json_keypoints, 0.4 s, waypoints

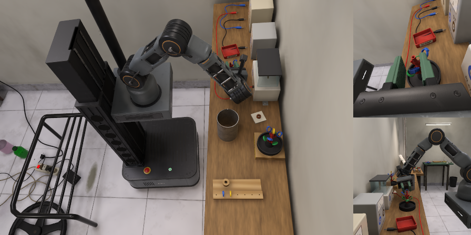R 473 40 106, -9 97 -24, 99 5 -16, 29. Base. Camera 376 -771 1028, -13 52 -84, 99 1 -15
{"arm": {"points": [483.8, -75.9, 135.2, 448.9, 38.6, 109.7, 496.9, 41.2, 102.0]}, "base": [0.0, 0.0, 0.000]}

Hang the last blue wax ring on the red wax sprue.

{"arm": {"points": [462.8, -131.4, 194.9, 444.0, -14.8, 162.5, 492.2, -18.8, 156.8]}}
